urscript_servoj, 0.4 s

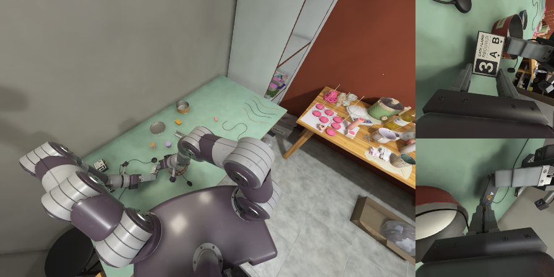R joints -38 27 74 62 141 32 -106, 393 168 79, 30 66 -68, -23 75 62, 8. L joints 39 62 17 103 62 47 64, 345 232 50, 12 -74 -67, -30 -67 68, 54. Torso joints 877. Base. Camera 11 -16 843, 54 -15 -83, -26 -97 0
servoj([-0.6665, 0.4648, 1.2950, 1.0745, 2.4598, 0.5594, -1.8508]) # right
rq_move(234) # right
servoj([0.6769, 1.0869, 0.2916, 1.7974, 1.0886, 0.8253, 1.1110]) # left
rq_move(108) # left
set_torso([0.877])
set_base([0.000, 0.000, 0.0000])

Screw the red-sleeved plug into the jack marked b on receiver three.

servoj([-0.6642, 0.4864, 1.2532, 1.1087, 2.4680, 0.5712, -1.6582]) # right
rq_move(237) # right
servoj([0.6778, 1.0873, 0.2917, 1.7969, 1.0888, 0.8273, 1.1093]) # left
rq_move(134) # left
set_base([0.000, 0.000, -0.0001])
